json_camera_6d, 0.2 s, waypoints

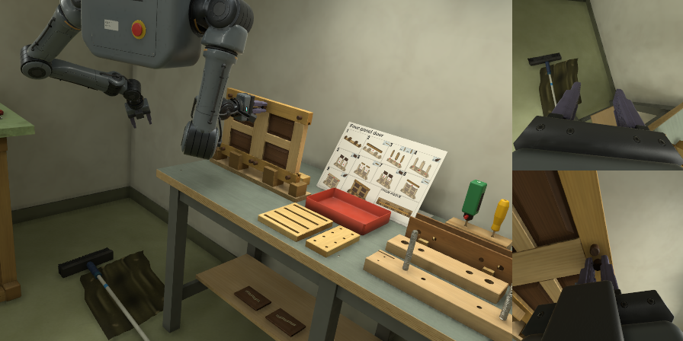R 23 -245 1676, 70 -12 71, 18 -93 -33, 14. L -503 -212 1928, -3 53 85, 94 -27 21, 58. Base. Camera 1452, 12 -93 -34
{"right": {"position": [0.023, -0.245, 1.676], "rotation": [-0.694, -0.357, 0.625, 0.177, -0.926, -0.333], "gripper": 0.014}, "left": {"position": [-0.503, -0.212, 1.928], "rotation": [-0.343, -0.802, 0.489, 0.939, -0.275, 0.208], "gripper": 0.058}, "base": [0.000, 0.000, 0.000]}

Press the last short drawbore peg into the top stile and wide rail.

{"right": {"position": [0.029, -0.246, 1.682], "rotation": [-0.694, -0.357, 0.625, 0.178, -0.927, -0.331], "gripper": 0.000}, "left": {"position": [-0.502, -0.213, 1.928], "rotation": [-0.343, -0.802, 0.489, 0.939, -0.275, 0.208], "gripper": 0.058}, "base": [0.000, 0.000, 0.000]}
